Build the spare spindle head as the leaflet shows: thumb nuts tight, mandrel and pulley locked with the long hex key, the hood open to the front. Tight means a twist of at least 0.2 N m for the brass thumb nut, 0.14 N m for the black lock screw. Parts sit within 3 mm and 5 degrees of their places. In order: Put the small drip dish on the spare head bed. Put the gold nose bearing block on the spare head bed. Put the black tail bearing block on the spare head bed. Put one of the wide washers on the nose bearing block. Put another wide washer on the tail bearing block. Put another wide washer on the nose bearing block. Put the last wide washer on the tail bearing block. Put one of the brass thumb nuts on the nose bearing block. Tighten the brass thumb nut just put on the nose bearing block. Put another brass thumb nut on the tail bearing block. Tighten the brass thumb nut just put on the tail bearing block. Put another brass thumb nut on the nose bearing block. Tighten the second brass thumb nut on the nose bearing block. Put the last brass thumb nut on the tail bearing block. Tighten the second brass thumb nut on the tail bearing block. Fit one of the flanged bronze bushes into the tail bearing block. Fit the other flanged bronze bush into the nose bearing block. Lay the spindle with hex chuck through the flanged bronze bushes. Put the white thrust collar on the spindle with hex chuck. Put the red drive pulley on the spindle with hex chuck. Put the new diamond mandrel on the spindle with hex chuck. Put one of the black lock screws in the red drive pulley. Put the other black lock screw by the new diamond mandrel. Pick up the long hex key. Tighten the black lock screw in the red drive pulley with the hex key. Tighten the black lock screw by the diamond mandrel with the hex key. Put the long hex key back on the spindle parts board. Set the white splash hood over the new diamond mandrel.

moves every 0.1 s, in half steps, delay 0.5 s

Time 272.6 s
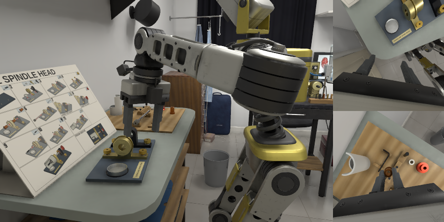C515 R461563579481594528584501554021e541517581 L484550393486599502577510562072e537511337

R506494400460524499500 L478496572522442479500
R507490381452528499500 L476496579523436478500
R508488370448530498500 L476494582523432478500
R509488369448532495500 L475494583520432475500
R509488369448532492500 L475494583520434472500
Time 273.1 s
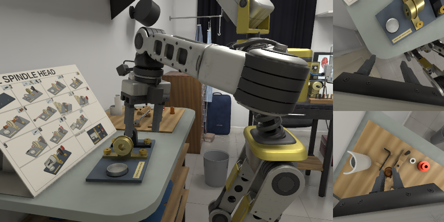C515 R460562576482595526585502553021e539517580 L485550394487599503573507567054e536511337

R508486370449530491500 L476494582519434471500
R509484369449528488500 L478496575515438469500e455504543
R509482369448528484500 L479496570512444469500e460500542
R509484371448528481500 L478494572510446468500
R509484371448526478500 L476492576510442465500
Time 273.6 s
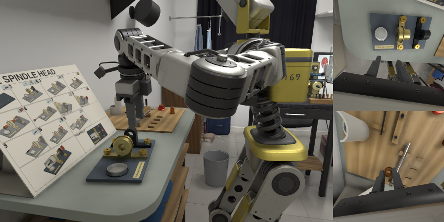C515 R462560545486598488595517525021e536521577 L478549415501598520523480595042e518514348

R508482376449524477500 L476492579508440459500
R507480384452522477500 L476492582508440456500
R507484407462518481500 L475492583506442455500
R504488435473512487500 L476494582504444452500
R502494467486506494500 L475492580504446449500
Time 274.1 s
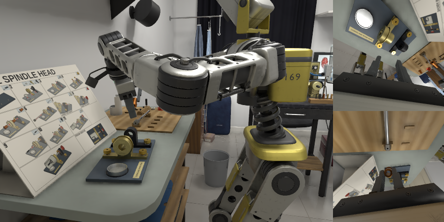C515 R464556510489585448599508492021e532528572 L472547435514592537463470588042e506516359

R500498489 L476494579504448452500
L486504566502460465500
L498514549502476479500
L500512525
L500504508
